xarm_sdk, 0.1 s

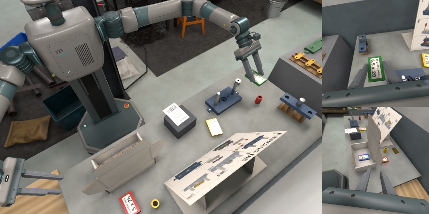R 692 -248 213, 25 62 -74, 93 -37 0, 36. L 661 732 140, 68 6 -73, 9 -100 0, 56. Base. Camera 1036 -3 905, -51 25 -82, 51 86 -5
right.set_servo_cartesian([691.6, -247.6, 212.8, -179.8, -42.0, 67.9])
right.set_gripper_position(237)
left.set_servo_cartesian([660.6, 731.6, 140.3, 180.0, -43.0, 5.4])
left.set_gripper_position(369)
base.move(0.0, 0.0, 0.0)

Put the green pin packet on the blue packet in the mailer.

right.set_servo_cartesian([691.2, -247.8, 213.1, -179.8, -42.0, 67.9])
left.set_servo_cartesian([658.0, 669.4, 168.4, 180.1, -43.0, 4.1])
left.set_gripper_position(310)
